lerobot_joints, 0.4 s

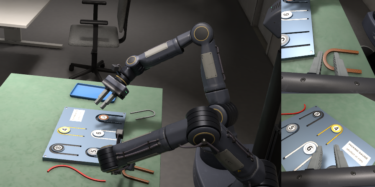R joints 46 18 22 100 39 34 77, 546 -336 115, 67 42 -61, 60 -79 13, 25. L joints -11 46 -5 82 35 74 60, 474 -9 66, -33 -72 -61, -91 42 0, 23. Torso joints 386. Camera 659 1161 989, -16 -86 -48, -99 14 8
{"right_j1.pos": 45.8, "right_j2.pos": 17.9, "right_j3.pos": 22.5, "right_j4.pos": 100.0, "right_j5.pos": 39.2, "right_j6.pos": 34.4, "right_j7.pos": 77.0, "right_grip.pos": 23, "left_j1.pos": -11.0, "left_j2.pos": 46.2, "left_j3.pos": -4.6, "left_j4.pos": 81.7, "left_j5.pos": 35.1, "left_j6.pos": 73.9, "left_j7.pos": 59.6, "left_grip.pos": 21, "t1.pos": 386.3}

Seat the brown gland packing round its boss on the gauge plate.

{"right_j1.pos": 57.1, "right_j2.pos": 5.3, "right_j3.pos": 20.0, "right_j4.pos": 111.1, "right_j5.pos": 53.4, "right_j6.pos": 34.3, "right_j7.pos": 69.8, "right_grip.pos": 28, "left_j1.pos": -12.1, "left_j2.pos": 48.6, "left_j3.pos": -5.0, "left_j4.pos": 78.5, "left_j5.pos": 33.1, "left_j6.pos": 74.7, "left_j7.pos": 60.1, "left_grip.pos": 21, "t1.pos": 386.3}
